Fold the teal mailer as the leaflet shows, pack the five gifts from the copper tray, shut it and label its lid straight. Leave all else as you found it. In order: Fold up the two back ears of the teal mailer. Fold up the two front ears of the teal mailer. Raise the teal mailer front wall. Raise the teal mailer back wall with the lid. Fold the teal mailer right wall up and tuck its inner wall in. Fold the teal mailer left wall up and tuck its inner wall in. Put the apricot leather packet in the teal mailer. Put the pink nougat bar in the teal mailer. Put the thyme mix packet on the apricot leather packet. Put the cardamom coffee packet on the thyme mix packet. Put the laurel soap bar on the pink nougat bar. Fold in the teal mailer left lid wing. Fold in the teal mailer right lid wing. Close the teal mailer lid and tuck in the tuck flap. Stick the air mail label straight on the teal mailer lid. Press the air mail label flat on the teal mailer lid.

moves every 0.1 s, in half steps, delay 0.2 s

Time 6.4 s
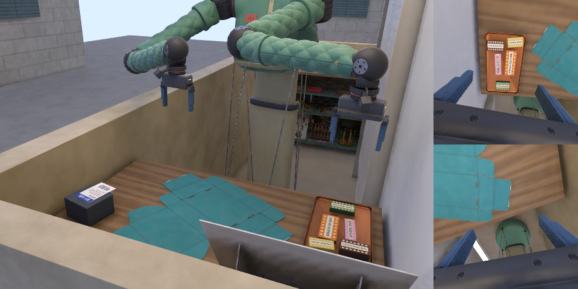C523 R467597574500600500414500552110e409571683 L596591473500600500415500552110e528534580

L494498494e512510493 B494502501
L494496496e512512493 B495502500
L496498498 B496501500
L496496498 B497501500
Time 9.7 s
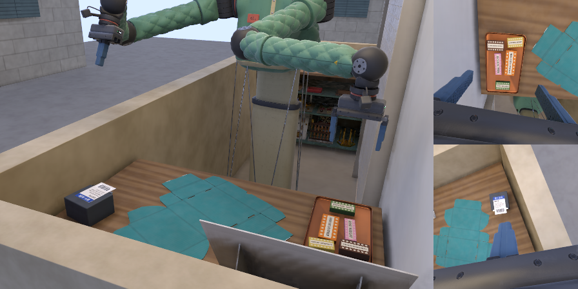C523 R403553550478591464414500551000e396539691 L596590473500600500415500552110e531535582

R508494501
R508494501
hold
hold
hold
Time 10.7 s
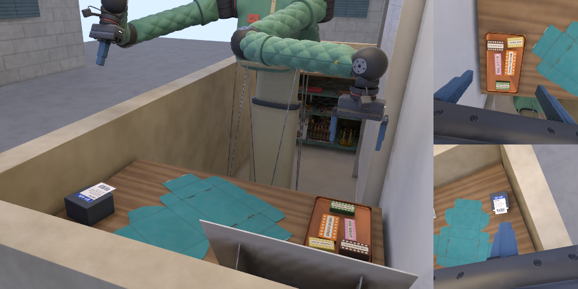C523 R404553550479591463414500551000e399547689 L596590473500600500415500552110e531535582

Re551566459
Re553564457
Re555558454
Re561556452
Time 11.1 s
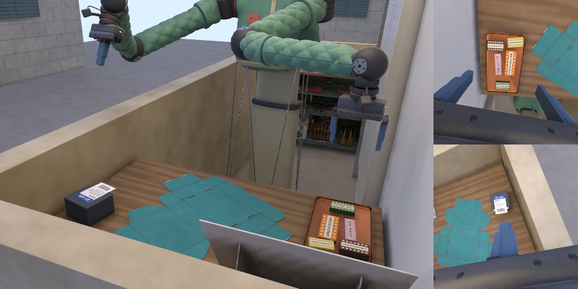C523 R404553550479591464414500551000e408562683 L596590473500600500415500552110e531535582

Re563552452
Re565548450
Re565542450
Re569538450
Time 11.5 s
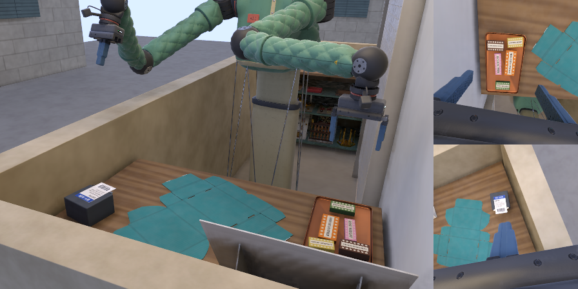C523 R404553550479591463414501551000e421574675 L596590473500600500415500552110e531535582

Re569532450
Re571528447
Re571524447
Re571518449
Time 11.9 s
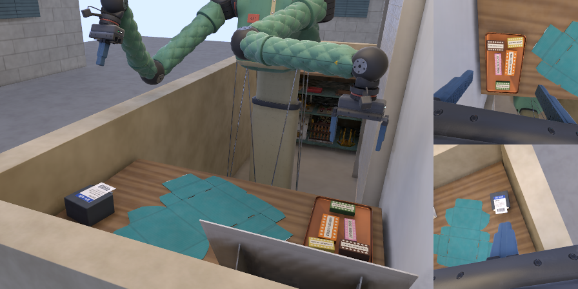C523 R404553550479591463414501551000e435583666 L597591473500600500415500552110e531535582

Re571512449
Re563506454
hold
hold
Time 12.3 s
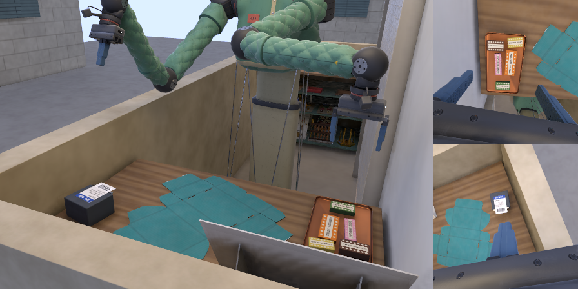C523 R404553550479591463414501551000e450588658 L597591473500600500415500552110e531535582

hold
hold
R502502504 L496502502507512492460
R506508502498500500500 L494510500515526483460
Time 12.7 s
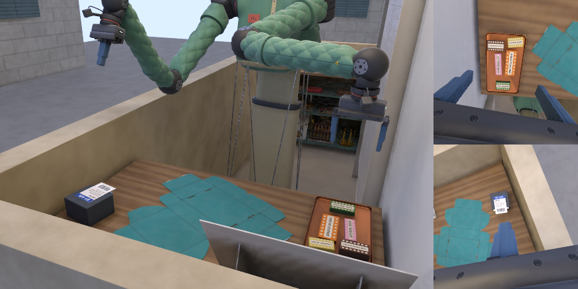C523 R404553550478591464414500551000e451588657 L597591473500600500415500552110e531535582

R512514501498502500500 L494518496524538472460
R514516501 L494520494530548466500
R514518501500502500500 L494520494534550462460
R514520503502504500500 L496516496538550460460
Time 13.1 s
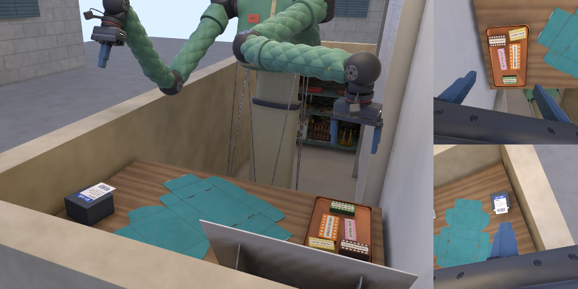C523 R406556550478590463415500552000e453591658 L595594472517598512429504570078e534542582

R514520503 L498512496538548460460
R514518503500502500500 L496508494537548458460
R514520505500502498500 L496508492539546455469
R514522505500502498500 L497506490539544455500
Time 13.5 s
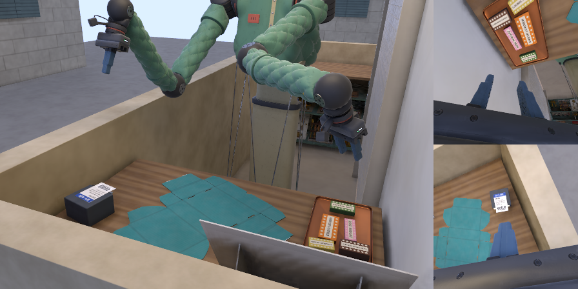C523 R409561550477591464416500554000e456594659 L594598470552582525460497592030e539552582

R514524503500504500500 L499504488541544453500
R516522501 L497504486539542451500
R516522501502502500500 L495504484537538452500
R516524503502502498500 L493504482537538450500
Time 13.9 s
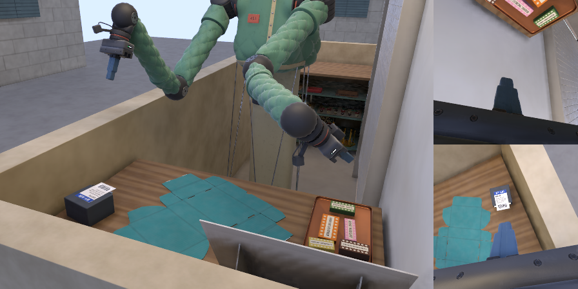C523 R412567550477591465417500556000e459598661 L593599467584549523488476596000e545564583

R516524503500504498500 L491504479539538447500
R516524503 L488506477537536448500
R516524501502502500500 L487504477535536448500
R518526501502502500500 L482508475535536446500
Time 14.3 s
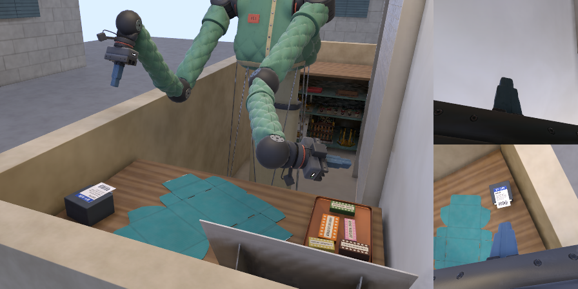C523 R415572550477591466418501557000e462601663 L591601462599510505501451587000e552576586

R518526503500504500500 L476508471534534444500
R516526503500504498500 L474510472533534444500
R516526501502504498500 L472512472533534446500
R518530503 L468514470534534444500
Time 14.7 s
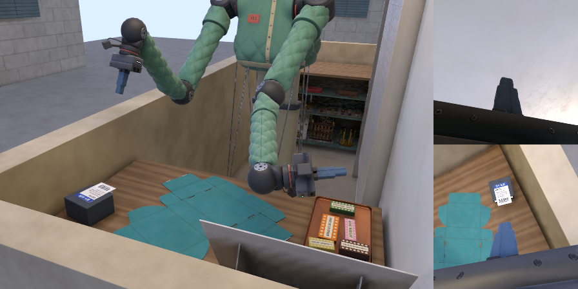C523 R419579550476592467419500559000e465604664 L586603456593472477496429571000e560589591

R518530503500502500500 L464514470535532444500
R518528503500504500500 L462518472535530446500
R518530501 L458518475534530444500
R520532501502504498500 L456520477536530444500
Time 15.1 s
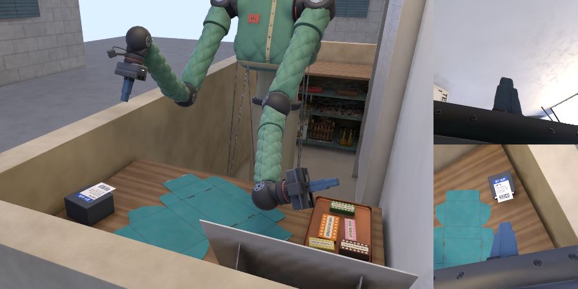C523 R422586550476592469421500561000e469607666 L578608449567448447479418553000e568602600

R520530503 L457522479538528443500
R518530503500504500500 L457522483538526443500
R518536503500504500500 L457524489538524443500
R520536503502504498500 L458524495541522445500
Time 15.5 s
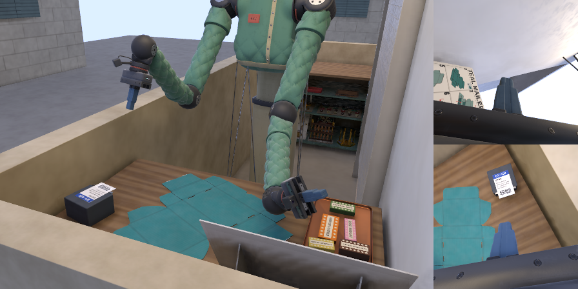C523 R427593550476592470422500563000e473611668 L568614443530446421453420537000e578614610

R520536503502504498500 L458522501543522445500
R522538501502504498500 L458522509545522447500
R524542502500504498500 L461522517547520447500
R522540503500504500500 L459520523547518449500
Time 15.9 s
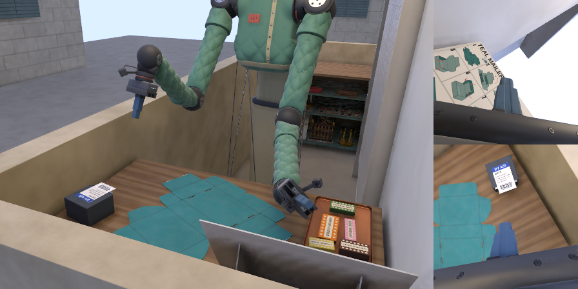C523 R431602549476593472425500566000e477614670 L559621442497469405426436523000e585623620

R522544503502506500500 L456520529547518449500
R524540500 L454520535547520453500
R526542500500504498500 L450522537545522455500e515496483
R524542502500506498500 L448524537543524457500e522492467
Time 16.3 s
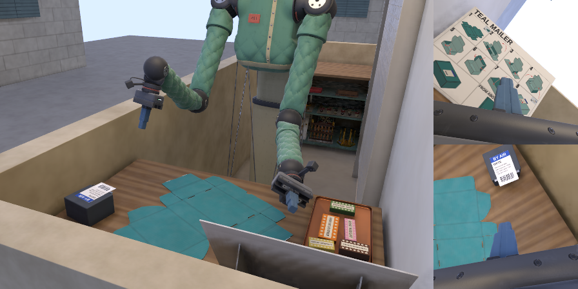C523 R437612549476594474427500569000e482617673 L549627447479509403409462516000e586625626

R524542502502506498500 L446528537543526457500
R522540501502504500500 L446530535541530459500
R524542502502504500500 L444530534542534459500
R524542502500504498500 L448530533542538461500
